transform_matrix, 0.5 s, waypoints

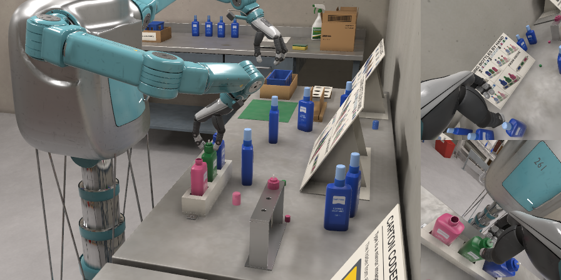R 372 -37 147, 0 1 -100, -100 7 0, 22, tips 15 26 124, 21 64 125, 4 62 125. L 454 382 308, 0 0 -100, -97 26 0, 48, tips 15 -15 124, 21 -78 125, 4 -78 125. Base. Camera 761 -1314 649, -27 90 -34, 96 29 -1
right matrix: -0.069 -0.998 0.001 0.372 -0.998 0.069 0.005 -0.037 -0.005 0.000 -1.000 0.147; gripper: 0.022; thumb: 0.015 0.026 0.124; index: 0.021 0.064 0.125; middle: 0.004 0.062 0.125
left matrix: -0.256 -0.967 0.001 0.454 -0.967 0.256 -0.003 0.382 0.003 -0.001 -1.000 0.308; gripper: 0.048; thumb: 0.015 -0.015 0.124; index: 0.021 -0.078 0.125; middle: 0.004 -0.078 0.125
base: 0.000 0.000 0.000

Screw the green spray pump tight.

right matrix: -0.679 -0.735 0.001 0.372 -0.734 0.679 0.007 -0.037 -0.006 0.004 -1.000 0.147; gripper: 0.005; thumb: 0.016 0.039 0.121; index: 0.021 0.056 0.123; middle: 0.004 0.057 0.123
